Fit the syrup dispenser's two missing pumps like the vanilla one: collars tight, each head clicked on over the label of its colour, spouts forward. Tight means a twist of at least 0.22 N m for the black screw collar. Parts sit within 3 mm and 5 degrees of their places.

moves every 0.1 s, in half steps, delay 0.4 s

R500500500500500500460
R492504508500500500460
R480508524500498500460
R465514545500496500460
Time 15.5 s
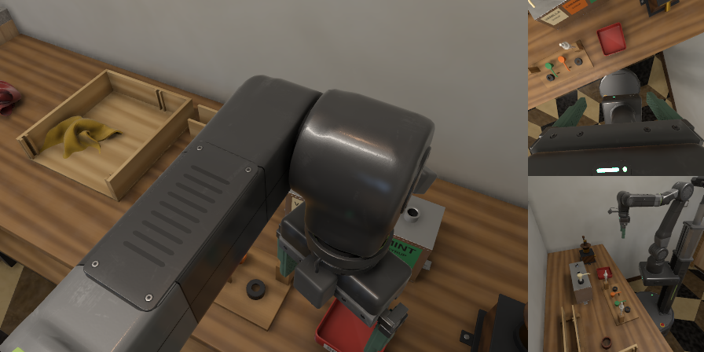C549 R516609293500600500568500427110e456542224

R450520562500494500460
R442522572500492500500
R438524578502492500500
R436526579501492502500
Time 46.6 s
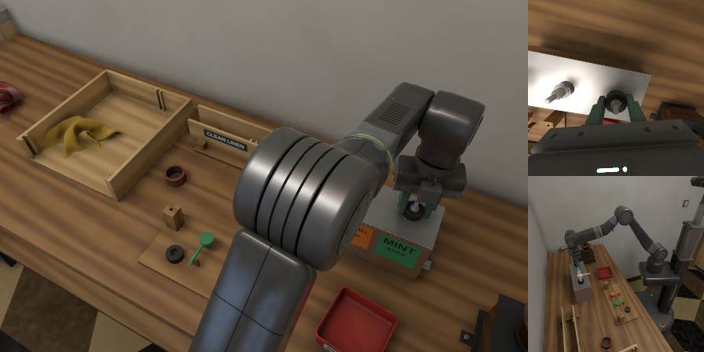C549 R570664363500600500595500469037e508572302

R499500496500610500500
R497500497500610500500
R499500498500612500500
R499500498502612500500
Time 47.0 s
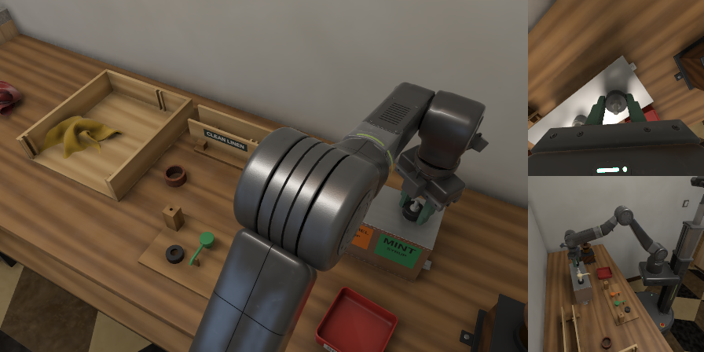C549 R570664363500600500540500409037e509572302

R499500498500610500500
R499500498500610500500
R499500498500610500500
R499500498500602500500
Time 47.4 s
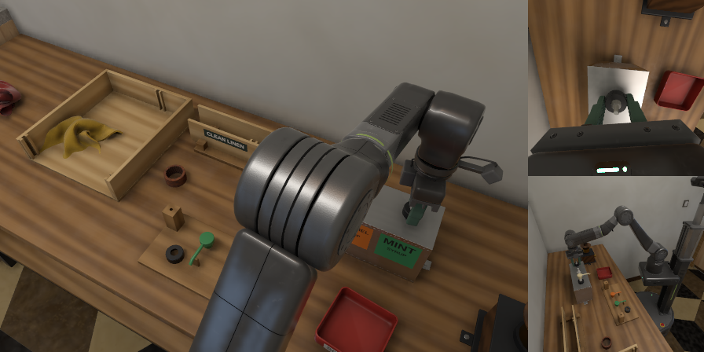C549 R570664363500600500459500409037e509572302

R499500498500564500500
R499500498500524500500
hold
hold
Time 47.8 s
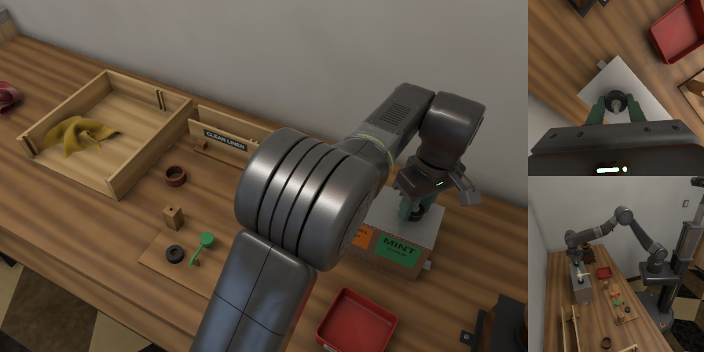C549 R570664363500600500405500469037e509572302

R499500498500498500511
hold
hold
hold
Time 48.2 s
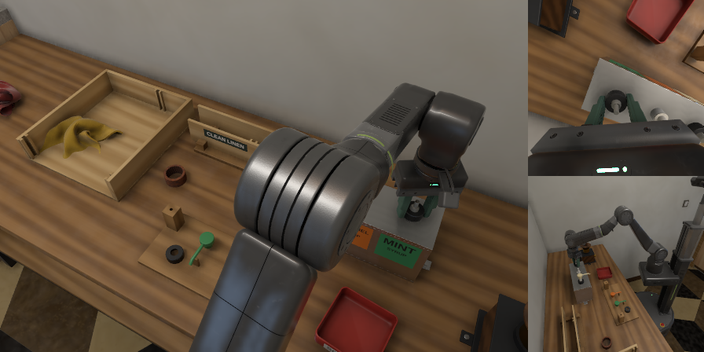C549 R570664363500600500400500498037e509572302

hold
hold
R499498498500498500500
R499498498500486500500
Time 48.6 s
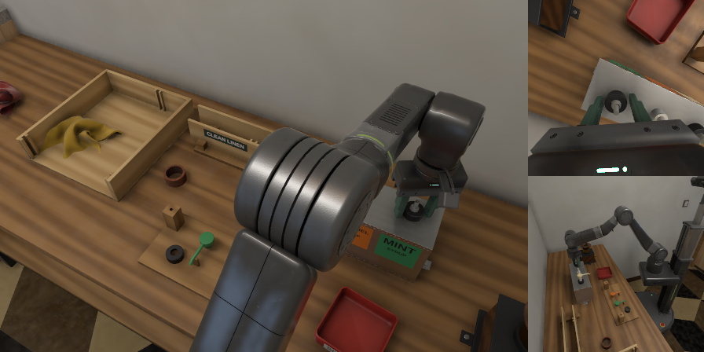C549 R570664363500600500400500497048e509572302

R500498498500470500500
R500498498500464500500
R499498498502464500500
R499498498502464500500
R500498498500458498500
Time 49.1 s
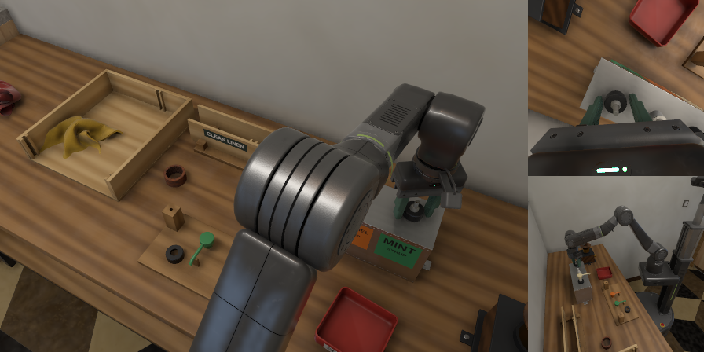C549 R570664363500600499401500489048e509572302

R500500500500434498500
R498498500500406500500
R499498498500392500500
R499498498500390500500
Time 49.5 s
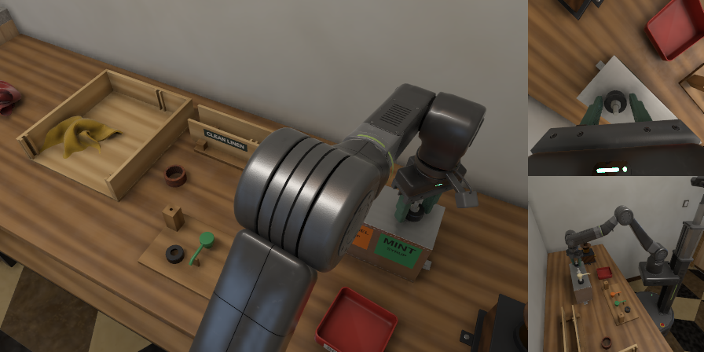C549 R570664363500600500408500462048e509572302

R499498498500392500500
R499500498500390500500
R499500498500390500500
R500498498500390500500
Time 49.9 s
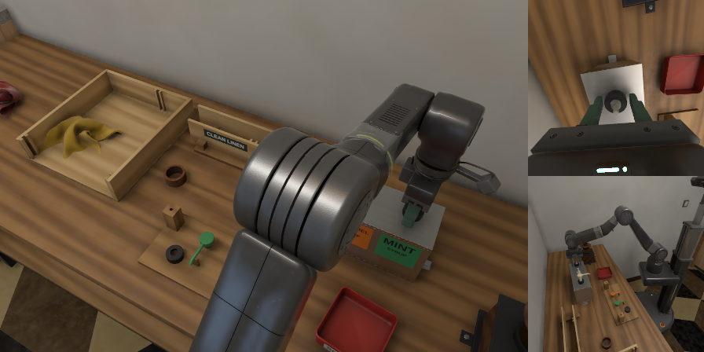C549 R570664363500600500455500411048e508572302

R500498498500390500500
R499498498500390500500
R499498498500392500500
R499498498500392500500
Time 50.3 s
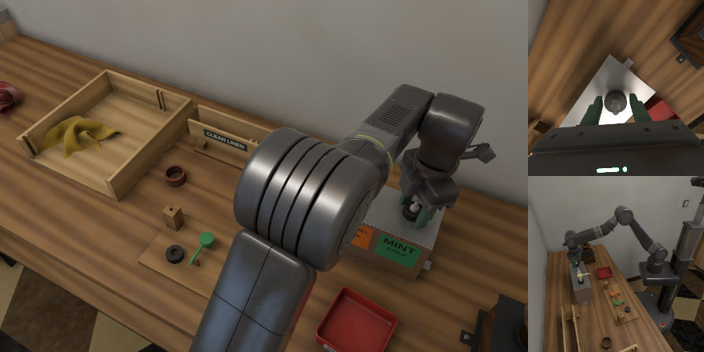C549 R570664363500600500535500406048e508572302

R500498498500390500500
R500498498500390500500
R499498498500390498500
R498498500500390498500
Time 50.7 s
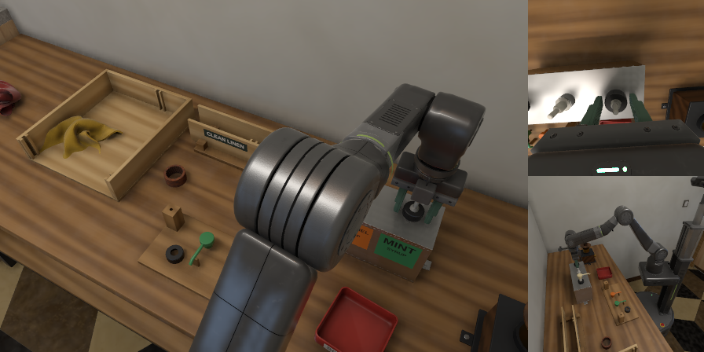C549 R570664363500600500593500463048e509572302

R498498500500390500500
R499500498500390500500
R500500498500390500500
R500498498500390500500
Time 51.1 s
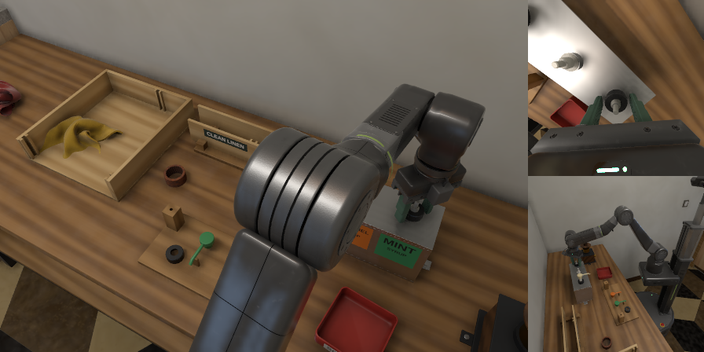C549 R570664363500600500590500544048e509572302

R499498498500392500500
R499498498500398500500
R499498498500436500500
R500498498502478500500
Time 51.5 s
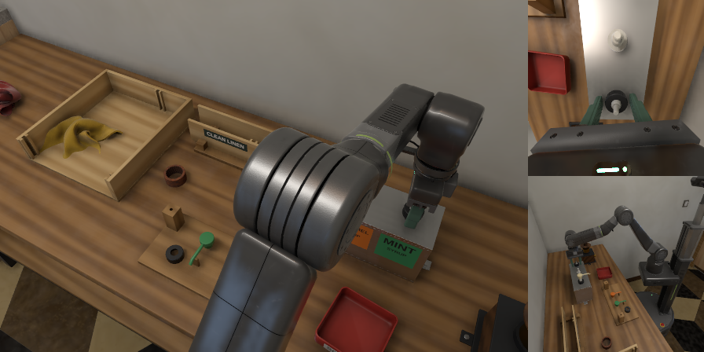C549 R570664363500600500528500596048e508572302

hold
R499498498500500500486
hold
hold
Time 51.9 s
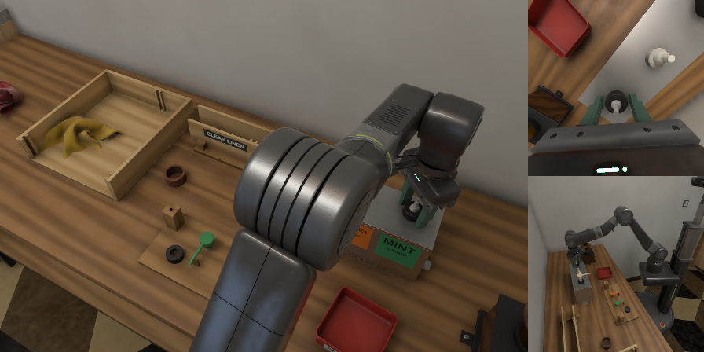C549 R570664363500600500469500595048e508572302

hold
R500498498500508500500
R500498498500548500500
R500500498500588500495
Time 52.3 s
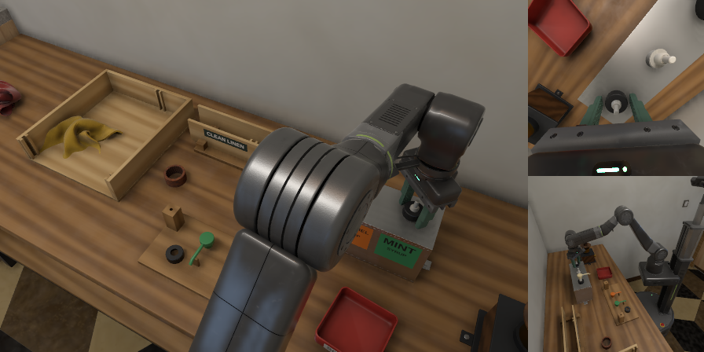C549 R570664363500600500469500595039e509572302

R500500498500606500500
R499500496500610500500
R499500496500610500500
R499500496500610500500
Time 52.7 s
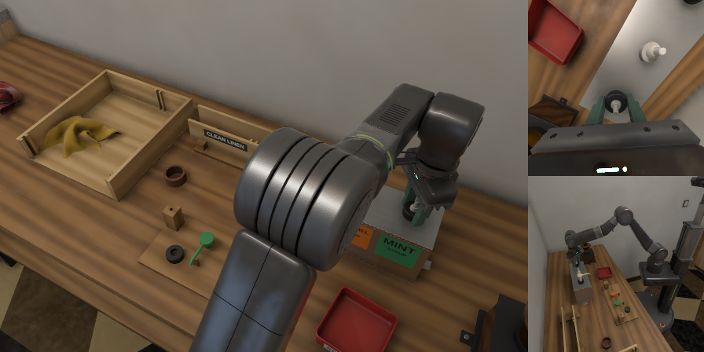C549 R570664363500600500493500600037e509572302

R499500496500610500500
R499500496500610500500
R499500496500612500500
R499500496500612500500
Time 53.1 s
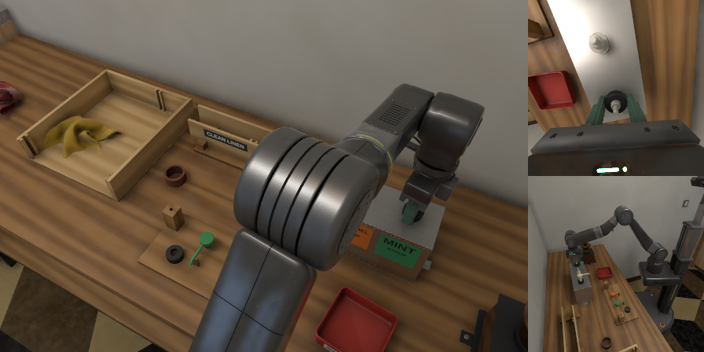C549 R570664363500600500569500573037e508572302

R499500496500610500500
R499500496500610500500
R499500496500610500500
R499500496500610500500
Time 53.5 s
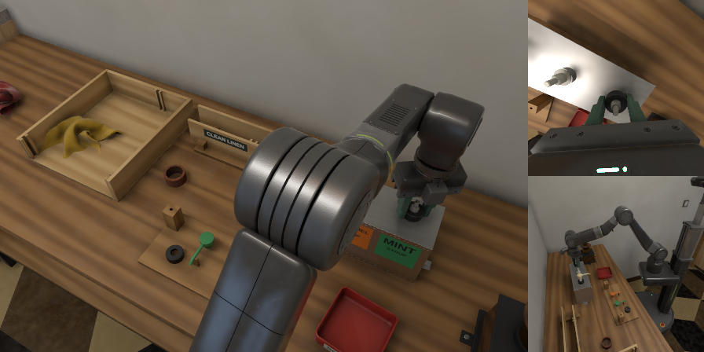C549 R570665363500600500600500497037e509572302

R497500495500610500500
R497500495500610500500
R497500495500610500500
R497500495500610500500
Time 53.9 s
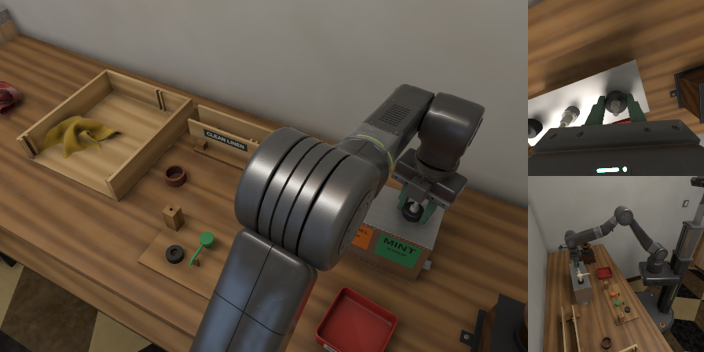C549 R570665363500600500565500424037e509572302

R497500497500610502500
R497500497500612502500
R497500497500612500500
R499500498500610500500
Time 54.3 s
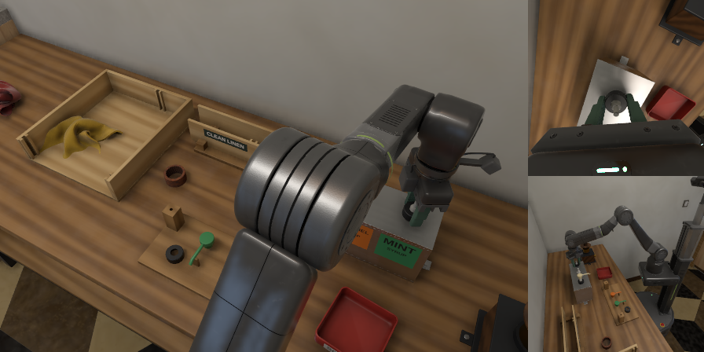C549 R570665363500600500487500401037e509572302

R499500498500610500500
R499500498500602500500
R499498498500564500500
hold
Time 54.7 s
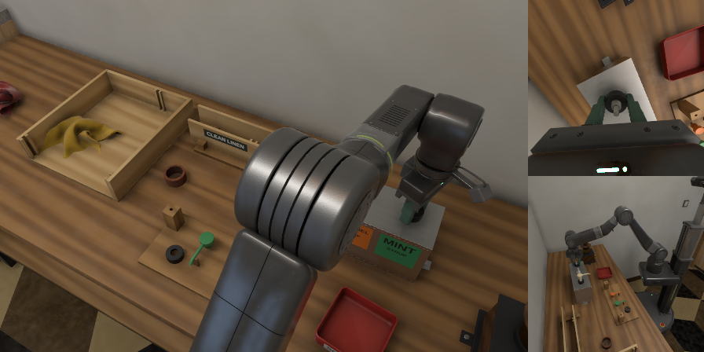C549 R570665363500600500418500443037e509572302

R499498498500504500500
hold
hold
hold
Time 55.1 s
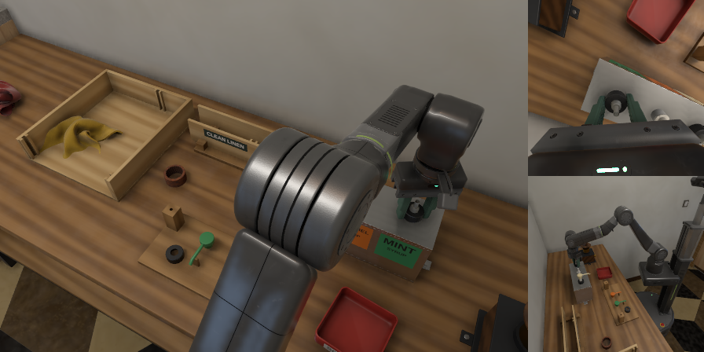C549 R570665363500600500400500499037e509572302

hold
hold
R497498497
hold
hold
R499498498
hold
hold
hold
R499498498500500500511
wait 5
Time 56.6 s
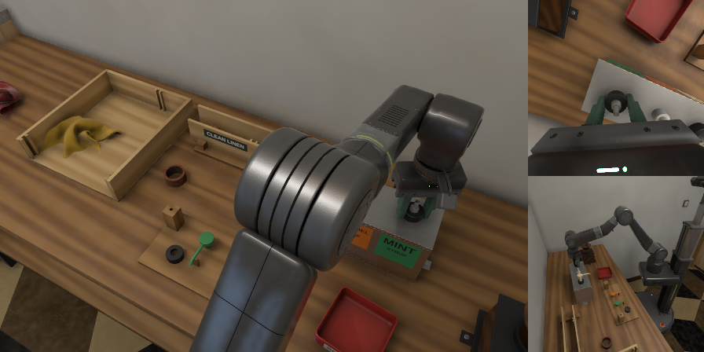C549 R570665363500600500400500500037e509572302

R500498498500482500500
R499498498500440500500
R499500498500404500500
R499498498500392500500
R499498498500390500500
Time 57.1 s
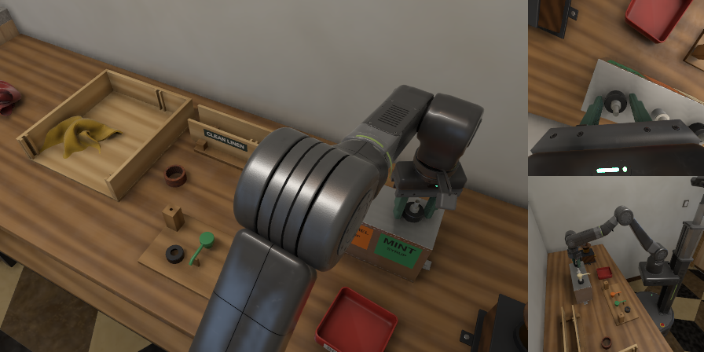C549 R570665363500600500400500500048e509572302

R499498498500390500500
R498498500500390500500
R498498500500390500500
R499500498500390500500
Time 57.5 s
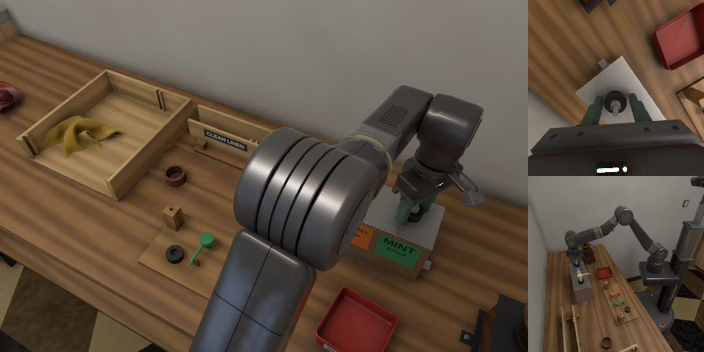C549 R570665363500600500418500442048e508572302

R499500498500390500500
R500498498500390500500
R500498498500390500500
R499498498500390500500
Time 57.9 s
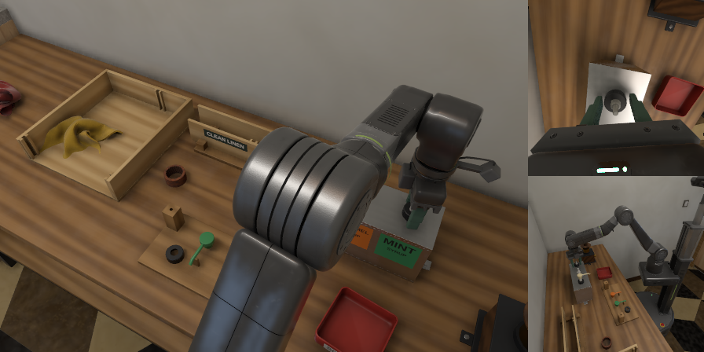C549 R570665363500600500488500401048e508572302

R499498498500390500500
R499498498500390500500
R500498498500390500500
R500498498500390500500
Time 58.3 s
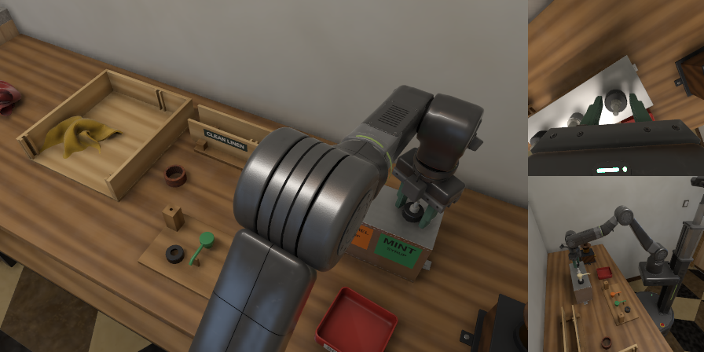C549 R570665363500600500566500425048e508572302

R499498498500390500500
R499498498500390498500
R499498498500390498500
R499498498500390500500
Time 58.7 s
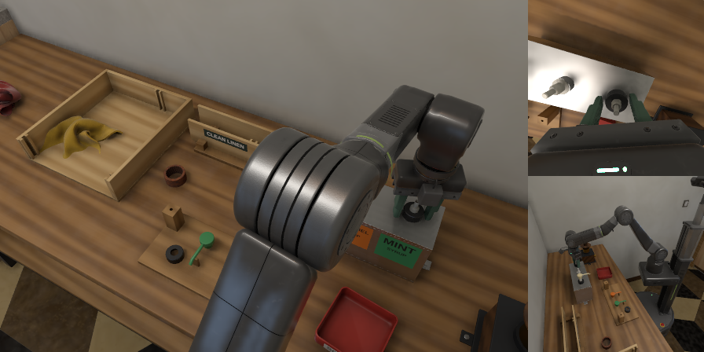C549 R570665363500600500600500498048e509572302

R499500498500390500500
R500500498500390500500
R500498500500390500500
R498498500500406500500
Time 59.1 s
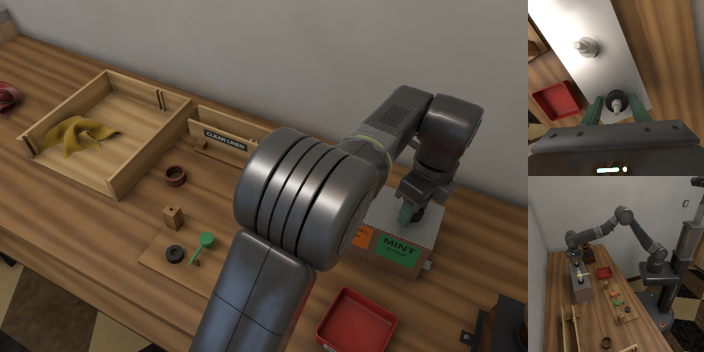C549 R570665363500600500568500573048e508572302

R499498498500450500500
R499498498500486500500
R500498498
R500498498502500500486
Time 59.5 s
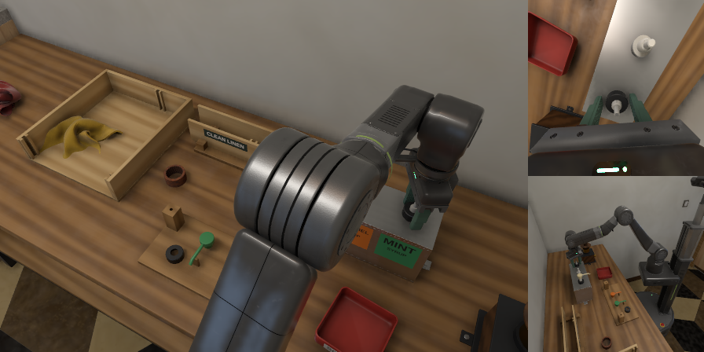C549 R570665363500600500492500600048e509572302

hold
R499498498
hold
R499498496500518500500
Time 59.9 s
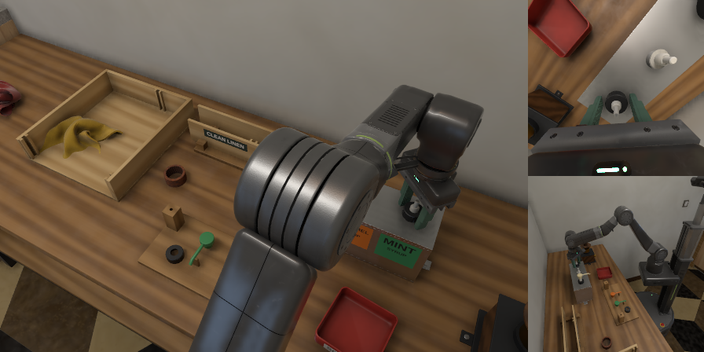C549 R570665363500600499469501595048e509572302

R499498496498560500495
R499498496498596500500
R499500496500610500500
R499500496498612500500
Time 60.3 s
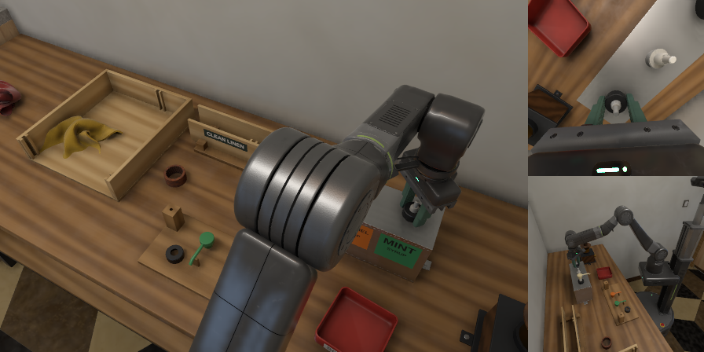C549 R570665363500600500469500595037e509572302

R499500496498612500500
R499500496500612500500
R499500496500610502500
R497500495500610502500
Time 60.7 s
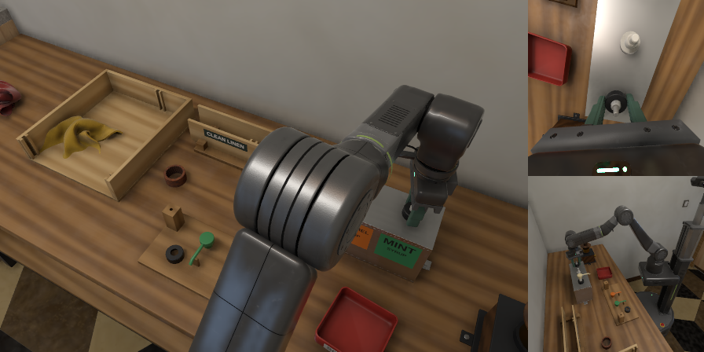C549 R570665363500600501529499596037e508572302

R498500493500612502500
R498500493500612502500
R498500493500612502500
R498500493500612502500
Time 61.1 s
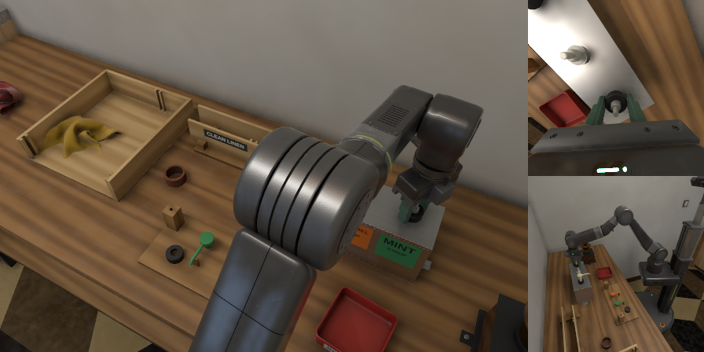C549 R570665363500600500591499542037e508572302

R497500495500610502500
R495498495500610502500
R495498495500612502500
R495498495500612502500
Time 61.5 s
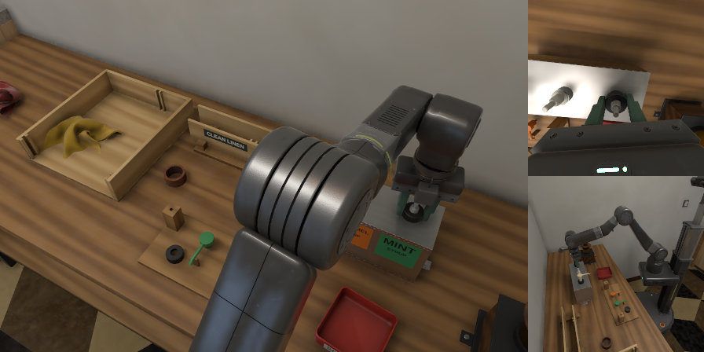C549 R570665363501600500592499461037e508572302

R495498495501610502500
R495500495502610500500
R495498495502612500500
R497498497500612502500
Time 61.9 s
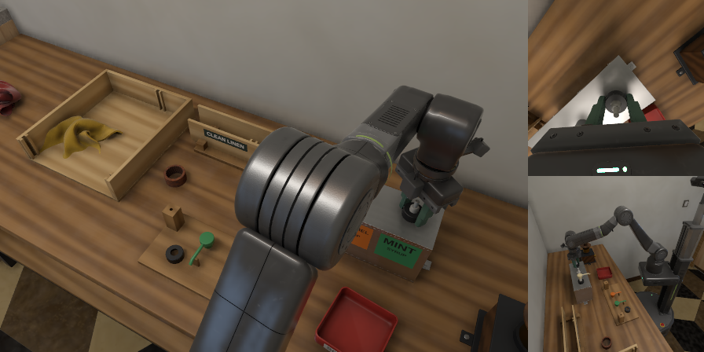C549 R570665363501600500533500405037e509572302

R497498497500612502500
R497498497502612500500
R497498497502610500500
R497498497502592500500
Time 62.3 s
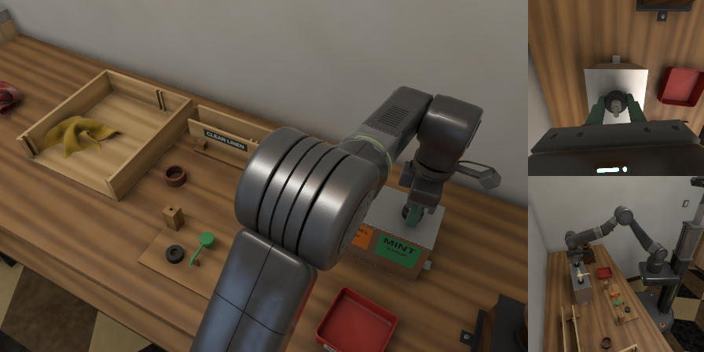C549 R570665363501600500452500412037e508572302

R497498497500550500500
R497498497500516500500
hold
hold
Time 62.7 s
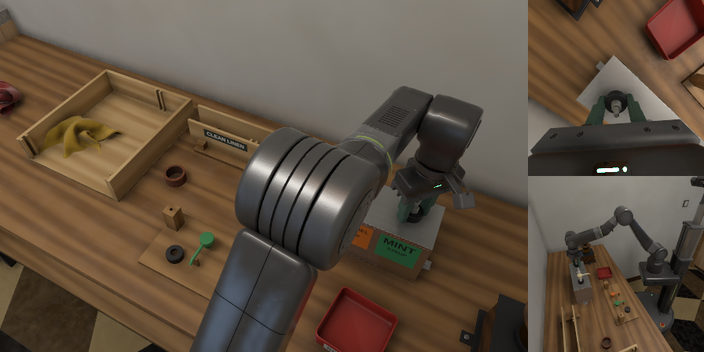C549 R570666363500600500403500477037e509572302

R499498498
hold
hold
hold
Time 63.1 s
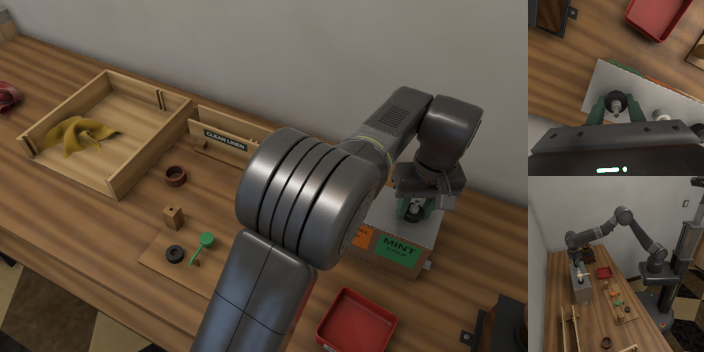C549 R570666363500600500400500500037e509572302

R499498498500500500500
hold
hold
hold
R499498498500500500511
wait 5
R500498498500494500500
R499498498500460500500
R499498498500420500500
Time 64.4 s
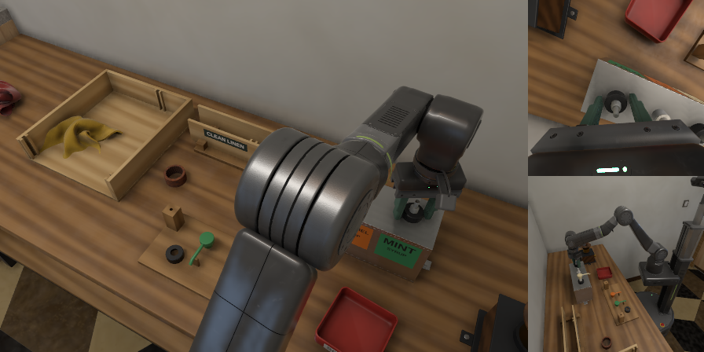C549 R570666363500600500400500500048e509572302

R499498498502400500500
R499500498502396500500
R499500498500396500500
R498498500500396500500
